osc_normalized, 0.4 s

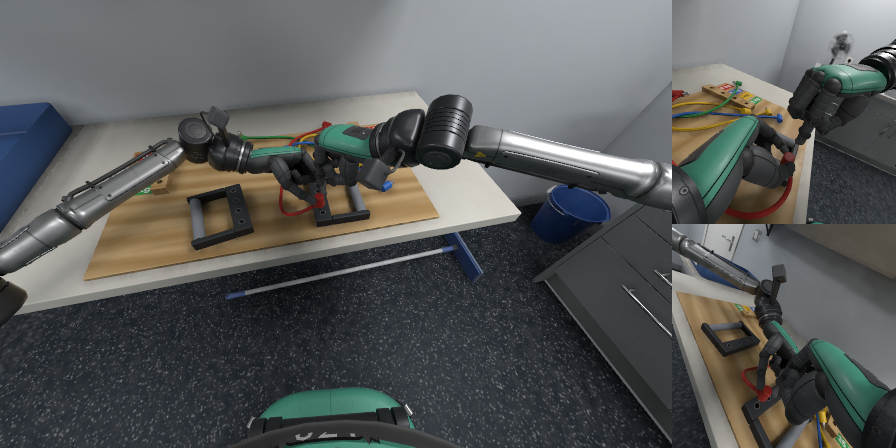R 479 -8 124, 16 31 -94, 67 66 33, 0, tips 21 44 81, 17 48 125, 6 43 75, -10 40 66, -22 39 60. L 486 7 81, -55 -60 -58, -71 70 -4, 5, tips 15 -33 124, 15 -62 125, 6 -45 62, -10 -43 56, -22 -41 51. Base. Camera 135 -5 437, 61 -5 -79, -7 -100 1

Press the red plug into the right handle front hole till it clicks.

[0.001, -0.007, -0.015, 0.000, 0.000, 0.000, 1.00, 0.000, 0.000, 0.000, 0.000, 0.000, 0.000, 0.000, 0.000, 0.000, 0.000, 0.000, 0.000, 0.000, 0.000, 0.000, 0.001, -0.018, -0.013, 0.057, 0.025, 0.014, 1.00, 0.000, 0.000, 0.000, 0.000, 0.000, 0.000, 0.000, 0.000, 0.000, 0.000, 0.000, 0.000, 0.000, 0.000, 0.000, 0.000, 0.000, 0.000]
